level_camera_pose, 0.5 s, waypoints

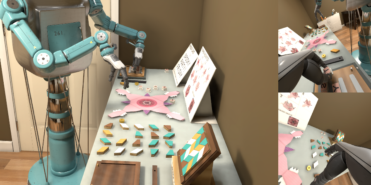R -87 535 1426, 0 100 0, 70 0 -71, 96, tips 15 -12 123, 21 106 124, 4 106 125. L -17 660 2049, -25 96 -6, -22 0 98, 9, tips 15 -29 124, 16 -63 126, 7 -45 63. Base. Camera 733, 1 38 93, 100 -3 0
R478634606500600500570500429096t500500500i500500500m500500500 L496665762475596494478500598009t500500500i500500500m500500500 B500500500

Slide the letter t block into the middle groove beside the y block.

R478634607 L493669761473596501504500600000t502483495i501516494
